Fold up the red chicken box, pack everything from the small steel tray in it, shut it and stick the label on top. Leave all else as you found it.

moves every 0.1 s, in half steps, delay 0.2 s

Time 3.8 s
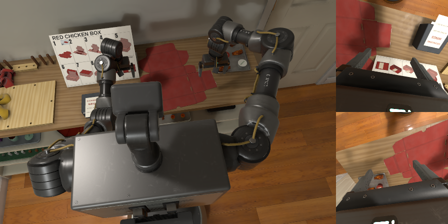C563 R543761432500600500401500488110e582668392 L431763430500600500401500488110e427732357

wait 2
L506502502502502498500
L511506509508506499500
L521510513512510497500
L531512520518516497500
L540510527524526498500
L550502535532542502500e499518482
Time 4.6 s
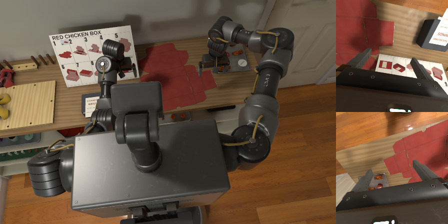C563 R543761432500600500401500488110e582668392 L435765432502600508400502495110e428734355

L559486544537566515500
L561466544538588533500
L554454538531600546500
L540452529522602554500
L528452524516600561500
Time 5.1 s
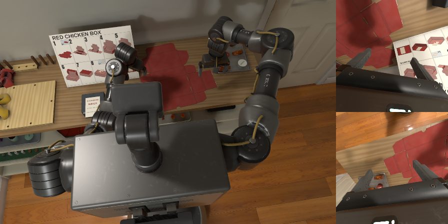C563 R543761432500600500401500488110e582668392 L449760442498593536418478552110e426734355

L522446524515600567500e477456543
L522432530519606575500e471444550
L520416533525610582500e458432555
L522402534527606580500e448418559
L520402527525598576500e440404558
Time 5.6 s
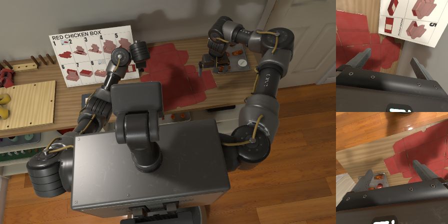C563 R543761432500600500401500488110e582668392 L456744450486579560516442580110e419722366

L521416511520584563500e436402552
L524434494515574545500e433400540
L530458474504562526500e432402531
L525482456495554514500e428402521
L510508437485548511500e431404511
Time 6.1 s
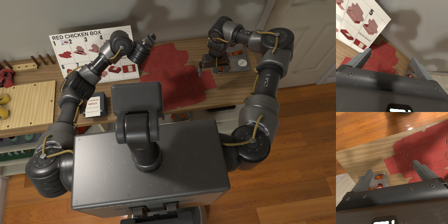C563 R543761432500600500401500488110e582668392 L463725451502562578587460529110e402697378

L487530421477544512500e428404503
L464546411469536516500e434410498
L439556402461528517500e436410492
L421556396457522517500e437414486
L407554391455516519500e441422480
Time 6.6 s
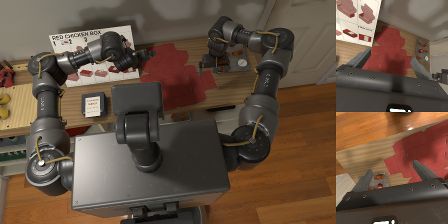C563 R543761432500600500401500488110e582668392 L457733431518578560597476503110e385674379

L401546389455510517500e447428476
L399538387455504517500e452436475
L403530391457500515500e460444475
L413518400461498513500e466450476
L426512411465496510500e468456476
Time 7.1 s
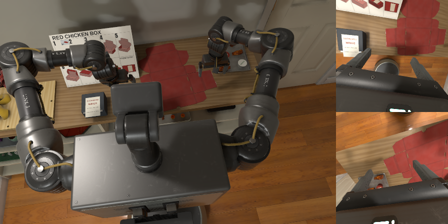C563 R543761432500600500401500488110e582668392 L432745403508597525600492501110e371657373

L439508422469496508500e471466478
L454502439476496506500e481476485
L469500456484496505500e487484489
L482500473490496501500e494490494
L493500487
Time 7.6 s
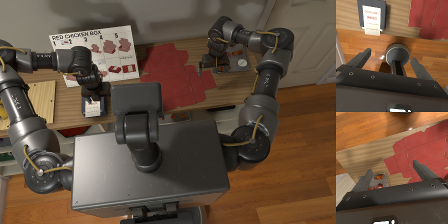C563 R543761432500600500401500488110e582668392 L417747385500600502600500504110e365649368

L500498496498500500500
hold
hold
L500500500
R497494486500494500460 L500500500500500500460
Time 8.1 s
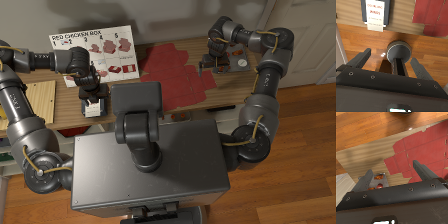C563 R543761432500600500401500488110e582668392 L416747383500600500600500505110e364648367

R491484453500480500460 L500500500500500500460
R485476425500468500460e533474486 L500500500500500500460
R484472411500462500460e531462484 L500500498500500500460
R484470407500460500460e523464486 L500500498500500500460
R482472407500460500460e519472487 L500498498500500500460
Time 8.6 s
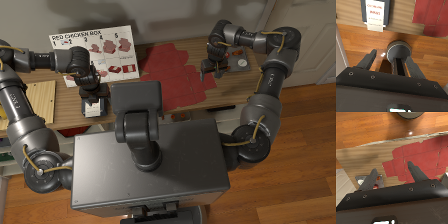C563 R541757419500600500405500469070e588663390 L416747383500600500600500505070e365648367

R482470409498460500460 L500498500500500500460
R482472411498460500460 L500500500500500500460
R482472411498462500460e504474496 L500500500500500500462
R482472411498462500470e488458501 L500500500
R485476423498450500500e484462503
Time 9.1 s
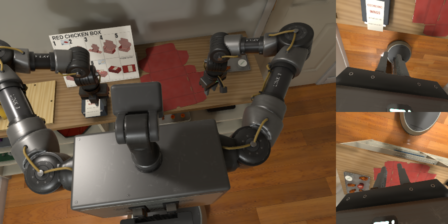C563 R537750396500600501421501438019e591657387 L416747383500600500600500505009e365648367

R491486455498424500500e492480501
R497496484498402500500e498496500
R500500500498392500500
R502502502498390500500
R500500500500388500500
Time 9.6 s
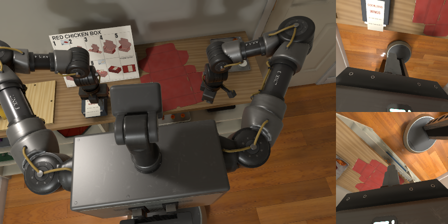C563 R535746385500600500471500404000e589652387 L415747383500600500600500505000e365649367

R498500500500390500500e496496502
R498500498500390500500
R500500500500390500500
R500500500500388500500
R502500500500390500500e500496500
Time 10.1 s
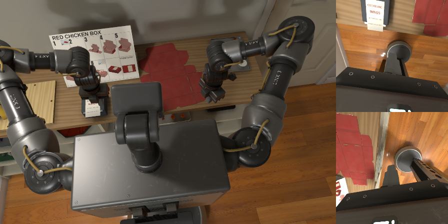C563 R534746386500600500571500430000e589652387 L416747383500600500600500505000e365648367

R502500500500390500500
R500498500500406500500
R498498500500448500500
hold
R500502500500498500500
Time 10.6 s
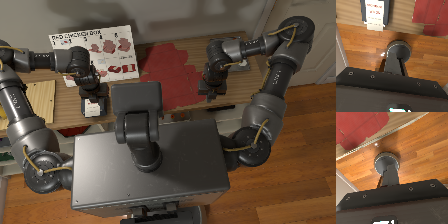C563 R535746386500600500600500504000e589652388 L416747383500600500600500505000e365648367

hold
hold
hold
R500504498 L500504500
R500516498e500512498 L500516500e500516500
R500530500e500528498 L500532500e500530500
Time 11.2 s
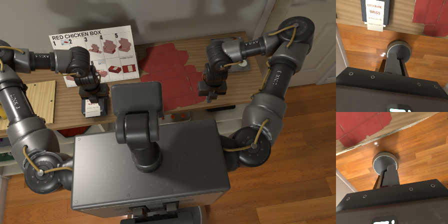C563 R535747386500600500600500505000e589652388 L416747383500600500600500505000e365649367

R500542500e502542498 L500544500e500544500
R500552502e502550500 L500552500e500550502
R500556500e500554502 L500556500e500554502
R498552500e500552502 L500552500e500552502
R498546500e500548500 L500546500e500546500
